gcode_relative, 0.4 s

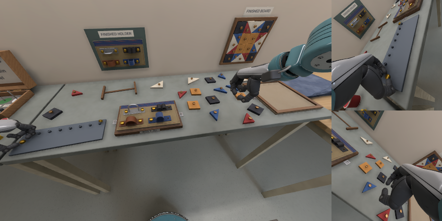R 473 -309 132, 0 0 -100, 100 0 0, 4, tips 18 33 107, 18 61 108, 6 44 74. L 487 477 4, 0 0 -100, -82 58 0, 10, tips 17 -29 106, 18 -65 107, 6 -44 74. Base. Head -9 46. Camera 206 -12 381, 69 -11 -72, -15 -99 0

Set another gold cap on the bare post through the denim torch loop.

T1 G91 G1 X0.0 Y0.0 Z0.0 A0.0 B0.0 C0.0 S4.0
T2 G91 G1 X0.0 Y0.0 Z0.0 A0.0 B0.0 C0.0 S2.1
T2 M100 (thumb) 0.0 -1.5 0.0
T2 M100 (index) 0.4 5.1 0.2
